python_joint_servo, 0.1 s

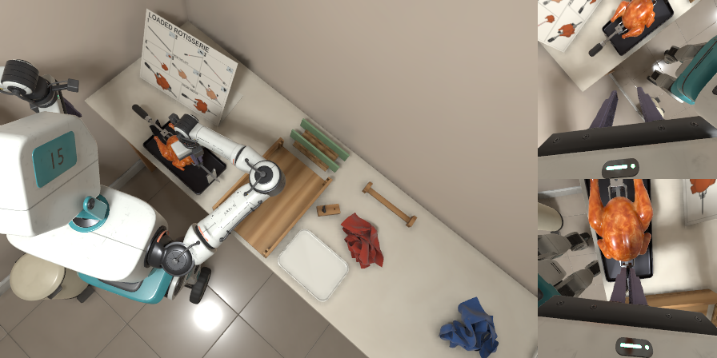R joints 111 33 -109 112 -76 77 23, 400 -113 129, 0 0 -100, 79 -61 0, 7. L joints 129 52 -82 119 -53 108 25, 311 206 347, 9 0 -100, -76 -64 -7, 46. Torso joints 395. Base. Camera 14 -418 1286, 33 3 -94, 32 -94 9
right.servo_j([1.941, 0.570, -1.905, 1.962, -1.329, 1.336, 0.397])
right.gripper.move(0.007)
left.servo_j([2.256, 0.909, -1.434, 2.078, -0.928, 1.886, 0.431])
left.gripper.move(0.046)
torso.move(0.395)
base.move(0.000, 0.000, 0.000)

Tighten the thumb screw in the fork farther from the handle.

right.servo_j([1.937, 0.576, -1.906, 1.958, -1.326, 1.333, 0.403])
right.gripper.move(0.030)
left.servo_j([2.256, 0.908, -1.435, 2.077, -0.928, 1.886, 0.431])
